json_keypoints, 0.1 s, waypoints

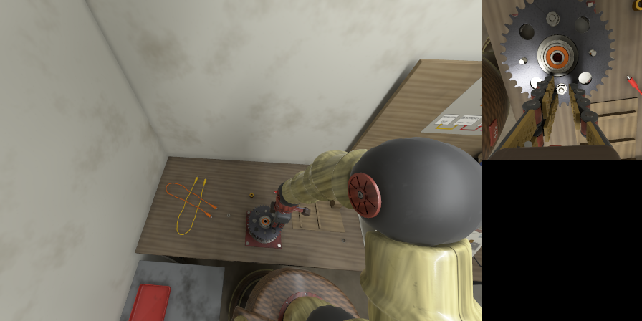R 343 159 134, 0 -1 -100, 98 17 0, 21. Base. Camera 43 216 976, 53 20 -82, 35 -94 0
{"arm": {"points": [343.1, 159.7, 254.4, 322.6, 155.3, 134.5, 362.7, 162.5, 134.3]}, "base": [0.0, 0.0, 0.000]}

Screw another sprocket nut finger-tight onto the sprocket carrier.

{"arm": {"points": [343.4, 160.1, 261.8, 320.9, 155.8, 141.9, 365.0, 163.8, 141.7]}, "base": [0.5, 0.9, 0.000]}
